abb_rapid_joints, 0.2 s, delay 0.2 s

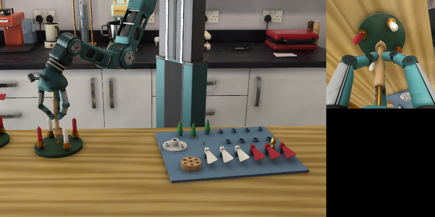R joints -10 29 88 -13 -79 -160, 589 65 121, 1 2 -100, -98 20 0, 9, tips 0 -13 151, 11 6 151, -12 7 151. Torso joints 773. Base. Camera 1215 1168 600, -68 -65 -35, -69 72 1
MoveAbsJ [-9.6,28.8,87.9,-12.9,-78.6,-159.9], vmax, fine, tool0;
g_MoveTo 8.9;
Set_thumb [0.0,-12.6,151.1];
Set_index [10.5,6.1,151.2];
Set_middle [-11.6,6.7,151.4];
Set_torso [773.3];
Set_base [0.0,0.0,0.0];

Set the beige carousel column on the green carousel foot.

MoveAbsJ [-9.4,27.7,85.9,-12.7,-75.3,-159.2], vmax, fine, tool0;
g_MoveTo 0.0;
Set_thumb [0.0,-2.3,145.4];
Set_index [-3.3,-1.9,143.2];
Set_middle [3.2,-1.6,142.4];
